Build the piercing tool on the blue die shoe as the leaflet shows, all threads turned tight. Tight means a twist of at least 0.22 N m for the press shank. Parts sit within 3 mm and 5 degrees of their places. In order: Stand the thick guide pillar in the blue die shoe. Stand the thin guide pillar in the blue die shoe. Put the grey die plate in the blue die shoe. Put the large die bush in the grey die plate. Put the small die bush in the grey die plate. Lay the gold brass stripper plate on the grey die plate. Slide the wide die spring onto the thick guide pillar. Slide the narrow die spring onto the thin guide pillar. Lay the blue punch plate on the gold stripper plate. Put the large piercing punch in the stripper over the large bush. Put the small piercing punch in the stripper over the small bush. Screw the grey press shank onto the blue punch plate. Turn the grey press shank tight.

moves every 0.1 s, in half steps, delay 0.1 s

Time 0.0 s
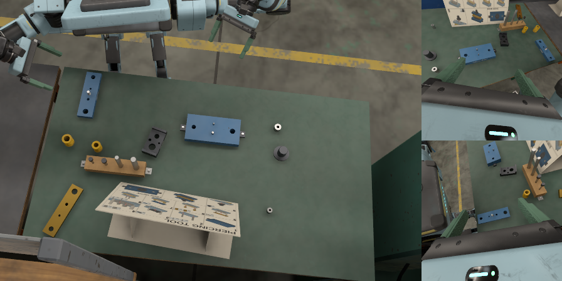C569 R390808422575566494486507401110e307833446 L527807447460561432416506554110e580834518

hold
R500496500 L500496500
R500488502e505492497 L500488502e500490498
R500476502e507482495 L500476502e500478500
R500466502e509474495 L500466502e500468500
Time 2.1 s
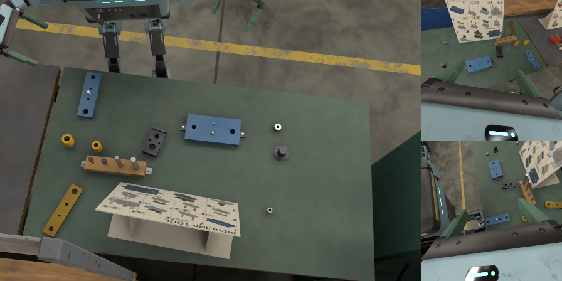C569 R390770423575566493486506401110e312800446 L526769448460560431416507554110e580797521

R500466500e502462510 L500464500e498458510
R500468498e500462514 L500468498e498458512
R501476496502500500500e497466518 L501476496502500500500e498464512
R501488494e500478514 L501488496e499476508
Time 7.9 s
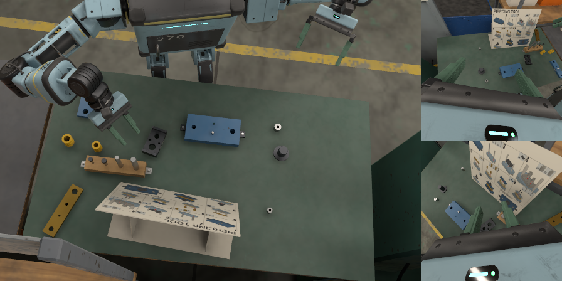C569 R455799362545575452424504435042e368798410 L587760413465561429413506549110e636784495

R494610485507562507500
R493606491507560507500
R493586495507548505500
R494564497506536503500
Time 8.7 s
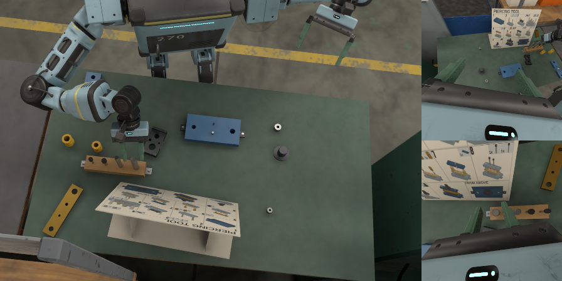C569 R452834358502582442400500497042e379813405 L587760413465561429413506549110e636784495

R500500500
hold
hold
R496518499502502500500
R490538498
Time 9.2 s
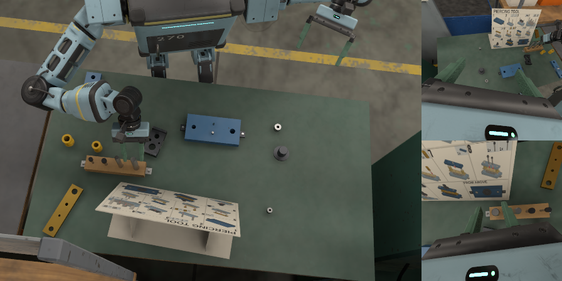C569 R452836358501582443400500497042e379814405 L588760413465561429413506549110e636784495

R492548499502500500500
R498546500
R500538500
R500528500
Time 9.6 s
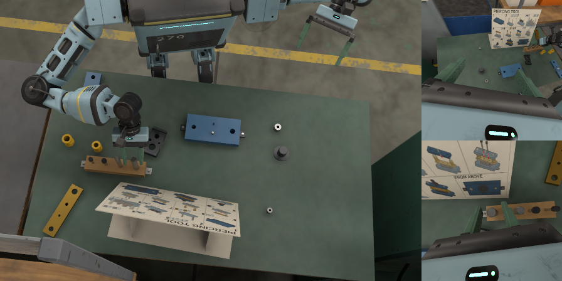C569 R451845358501582443400500497042e378817408 L587760413464561429413506549110e636784495

R500516500
hold
hold
hold
R500500500500500500460
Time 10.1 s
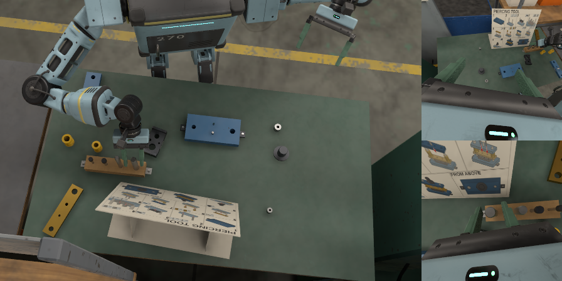C569 R451847358501582443400500497042e378818409 L587760413465561429413506549110e636784495

R500500500500500500460
R500500500500500500464
hold
hold
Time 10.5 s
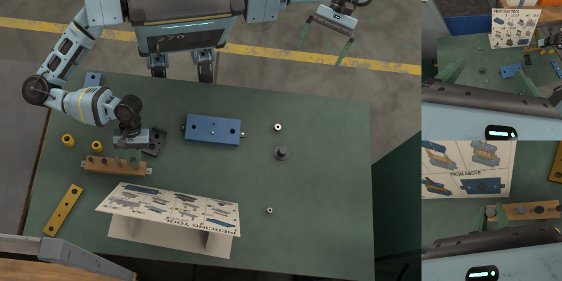C569 R451847358501582443400500497020e378818409 L588760413465561429413506549110e636784495

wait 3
R500478500
R500454500e502476486
R508436503500496500500
R519430507500492500500
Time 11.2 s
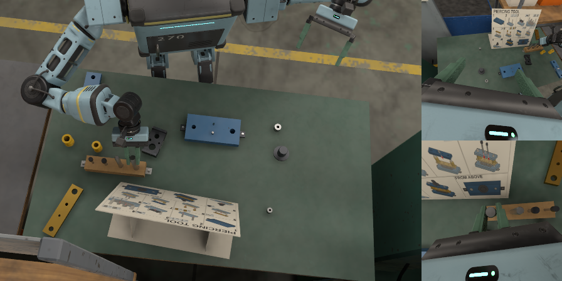C569 R451839358502583444400500496020e378814407 L587760413465561429413506549110e636784495

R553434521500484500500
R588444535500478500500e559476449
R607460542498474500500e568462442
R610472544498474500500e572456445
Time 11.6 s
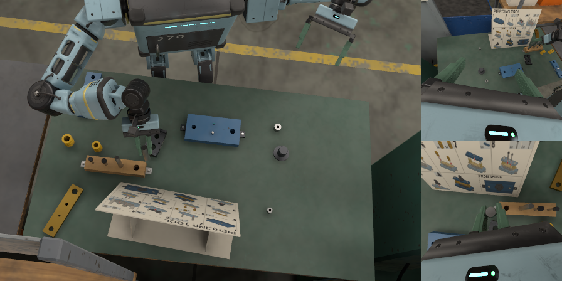C569 R468827364510582444402499481020e390808396 L587760413465561430413506549110e636784495

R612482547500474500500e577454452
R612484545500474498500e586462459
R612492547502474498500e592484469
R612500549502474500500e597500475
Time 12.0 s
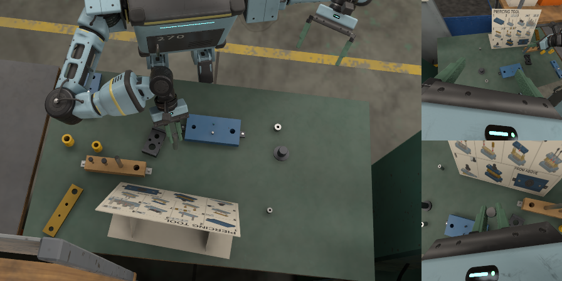C569 R489825373520582447406500465019e403801389 L587760413465562430413506549110e636784495

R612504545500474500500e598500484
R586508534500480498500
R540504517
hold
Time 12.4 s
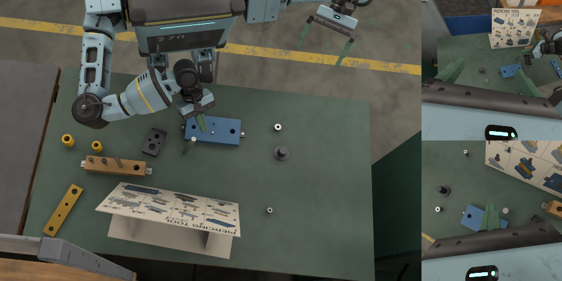C569 R510825381528582451413500450000e424801385 L588760413465561430413506549110e636784495

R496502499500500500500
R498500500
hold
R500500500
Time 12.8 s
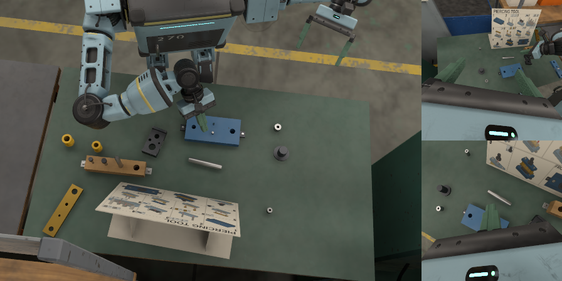C569 R510825381528582451413500450000e424801385 L587760413465561429413506549110e636784495

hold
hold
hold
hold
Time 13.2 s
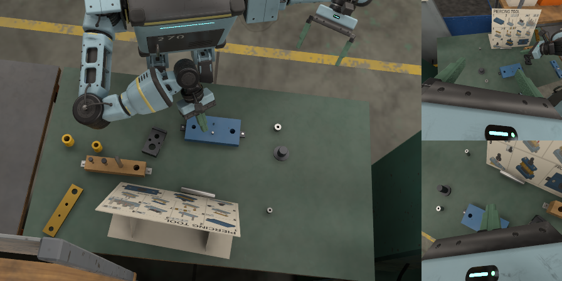C569 R509825381528582451413500450000e424802385 L587760413465561429413506549110e636784495

hold
R498500489506512503530e507482497
R494502477513528506500e513462492
R489504466521540506500e515444492
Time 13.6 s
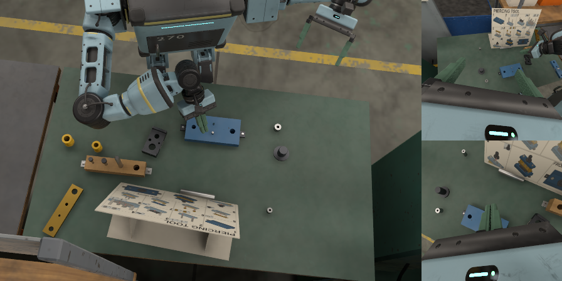C569 R509826379521585452409500459016e425797384 L587760413465561429413506549110e636784495

R486506459525550506500e515440492
R487504457528556505500e517446495
R487510457530556501500e516466499
R489510456529556497500e514490500
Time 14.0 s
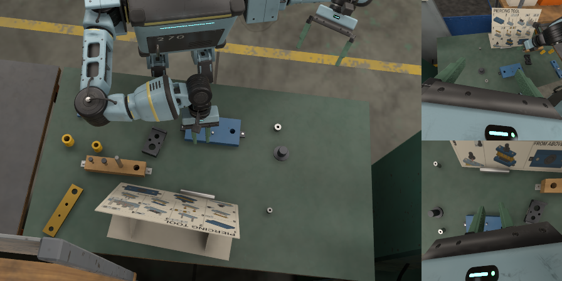C569 R506827370502594467400502499030e429787383 L588760413465561429413506549110e636784495

R491514458527556494500
R492520460528556490500
R494520461526558488500
R496524461527556486500
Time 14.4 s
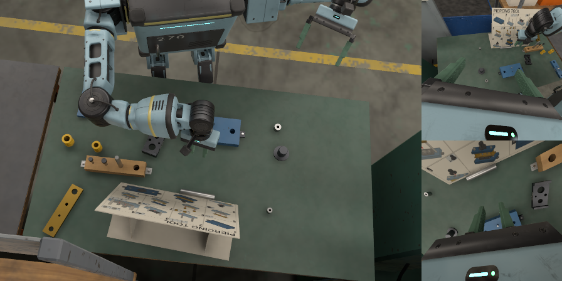C569 R504831360498599488409504542030e431790383 L588760413465561430413506549110e636784495

R496528463523556484500
R498530465520556479500
R500534465518556477500
R501538468516556476500
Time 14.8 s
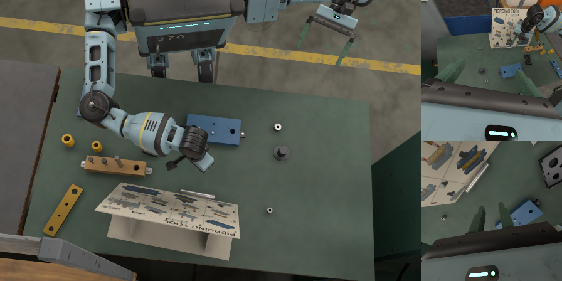C569 R504838353511599503436505576030e429797384 L587760413465561429413506549110e636784495

R503540472514558474500
R504542474511558471500
R504544476507556471500e463560516
R503546480503556472500
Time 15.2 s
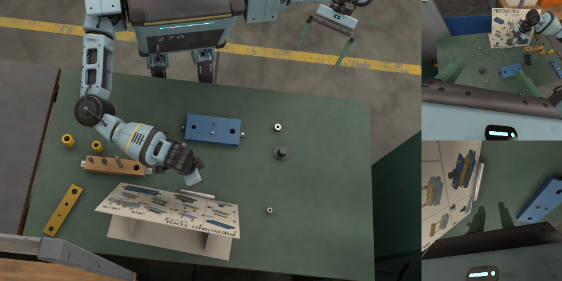C569 R505846347530595503471507595030e424804386 L588760413465561429413506549110e636784495

R505546485501554472500
R504536488500544476500
R503528492499534482500
R503520494496526487500
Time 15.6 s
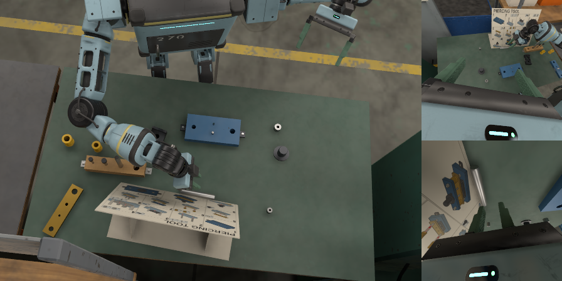C569 R505855344546588489508508599030e416817390 L587760413464561429413506549110e636784495

R500516498497518491500
R500508498499510494500
hold
hold
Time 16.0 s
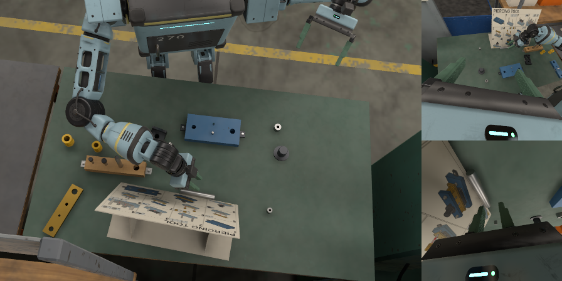C569 R506857344550585482521508597030e413821393 L587760413465561429413506549110e636784495

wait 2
R500510498493498503513
R503518496487498504500
R505524497486498502500
R505524497486496502500
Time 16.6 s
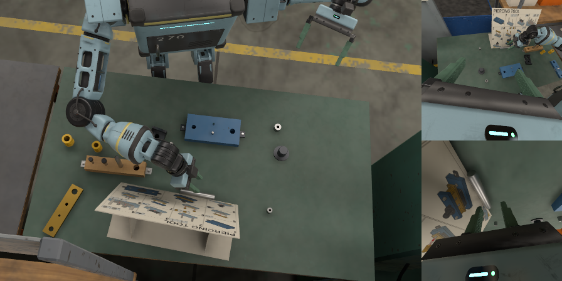C569 R506859343549585479520513597043e413822393 L587760413465561429413506549110e636784495

R503526496489498502500
R502524498491498503500
R500520498
R500514500
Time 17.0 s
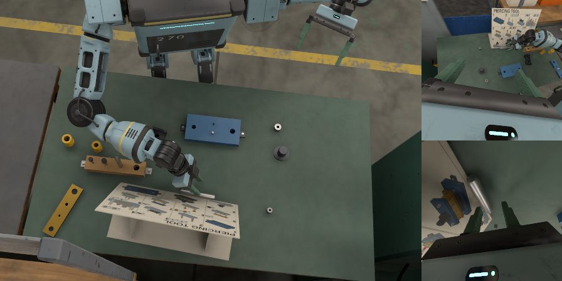C569 R507865343548583472517522596043e413825395 L587760413465561429413506549110e636784495

hold
R500502500
hold
hold
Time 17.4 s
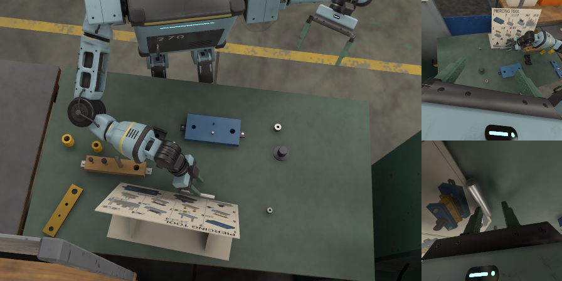C569 R507866343548583472517523596043e413825395 L587760413465561429413506549110e636784495

R500502500
R500504500
R501504504
R502504511
R504504515
R503506517
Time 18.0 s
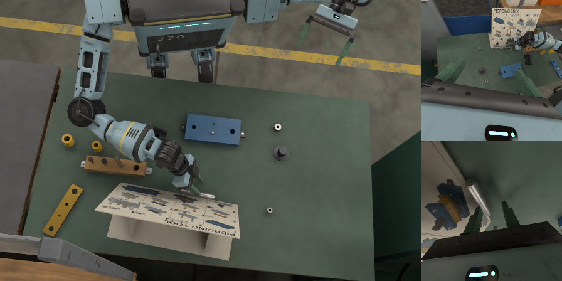C569 R507866344548583472517523596043e413826396 L587760413465561429413506549110e636784495

R503500517
R503496517
R502492511
R501494506
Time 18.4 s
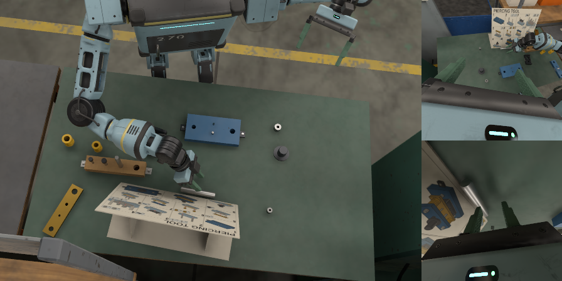C569 R508866348548583472517522596043e412826396 L588760413464561430413506549110e636784495

hold
R500498500
hold
hold
hold
